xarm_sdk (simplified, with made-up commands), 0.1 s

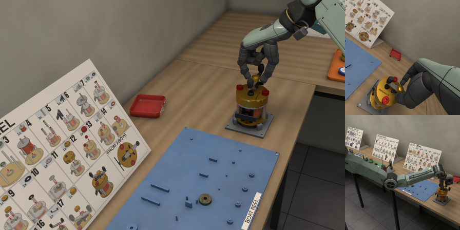R 819 -83 147, 1 1 -100, 85 53 2, 14, tips 20 33 149, 21 78 150, 9 53 86, -13 49 78. Base. Camera 185 474 635, 73 -33 -60, -47 -88 -8
arm.set_servo_cartesian([819.0, -82.6, 147.1, 178.9, -0.2, 122.1])
arm.set_gripper_position(103)
arm.move_thumb(20.4, 32.6, 148.6)
arm.move_index(21.2, 78.4, 149.8)
arm.move_middle(8.5, 53.0, 86.5)
arm.move_ring(-13.4, 49.4, 77.5)
base.move(0.0, 0.0, 0.0)

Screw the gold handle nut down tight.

arm.set_servo_cartesian([819.2, -82.3, 147.0, 178.9, -0.2, 122.1])
arm.set_gripper_position(100)
arm.move_thumb(19.6, 33.8, 148.7)
arm.move_index(21.0, 78.8, 149.8)
arm.move_middle(7.5, 52.9, 88.5)
arm.move_ring(-13.4, 48.4, 79.5)
base.move(-0.1, 0.0, 0.0)
